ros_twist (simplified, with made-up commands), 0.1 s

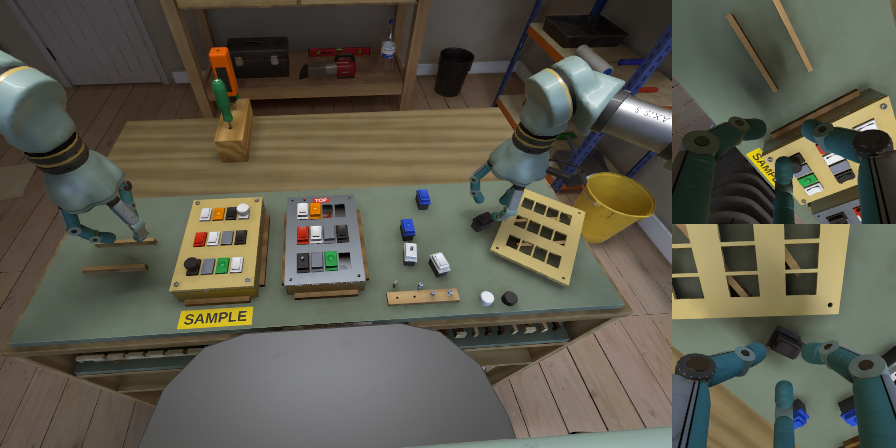R 504 -350 93, 0 0 -100, -36 93 0, 38, tips 0 -27 147, 23 13 146, -23 14 146. L 446 324 149, 0 0 -100, 100 -1 0, 37, tips 0 27 146, 23 -14 147, -23 -14 147. Base. Head -4 52. Camera 101 -5 578, 61 -4 -79, -7 -100 0

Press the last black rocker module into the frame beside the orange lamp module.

right_twist: {linear: {x: -0.001, y: -0.007, z: -0.069}, angular: {x: 0.00, y: 0.00, z: 0.00}}
right_gripper: {position: 0.038}
right_thumb: {thumb_x: 0.000, thumb_y: 0.000, thumb_z: 0.000}
right_index: {index_x: 0.000, index_y: 0.000, index_z: 0.000}
right_middle: {middle_x: 0.000, middle_y: 0.000, middle_z: 0.000}
left_twist: {linear: {x: 0.000, y: 0.000, z: 0.000}, angular: {x: 0.00, y: 0.00, z: 0.00}}
left_gripper: {position: 0.037}
left_thumb: {thumb_x: 0.000, thumb_y: 0.000, thumb_z: 0.000}
left_index: {index_x: 0.000, index_y: 0.000, index_z: 0.000}
left_middle: {middle_x: 0.000, middle_y: 0.000, middle_z: 0.000}
cmd_vel: {linear: {x: 0.000, y: 0.000}, angular: {z: 0.00}}
head: {pan: 0.00, tilt: 0.00}
